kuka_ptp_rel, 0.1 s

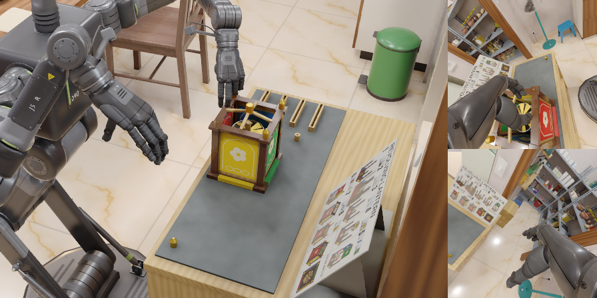R joints 107 60 -50 95 81 -113 30, 415 -360 1366, 0 0 -100, 100 0 0, 96, tips 15 -12 123, 21 106 124, 4 106 125, -13 107 122, -28 104 102. L joints 98 68 -91 118 104 -58 -15, 393 199 1103, 0 0 -100, -45 89 0, 40, tips 15 -19 124, 23 -74 125, 6 -75 125, -10 -41 65, -21 -39 60. Torso joints 374. Base. Camera 867 -1164 2119, -25 73 -64, 94 35 3

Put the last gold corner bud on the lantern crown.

L: PTP_REL {A1 -0.86, A2 -3.57, A3 -0.26, A4 0.38, A5 -2.92, A6 1.37, A7 4.03}
L: GRIP(40.4)
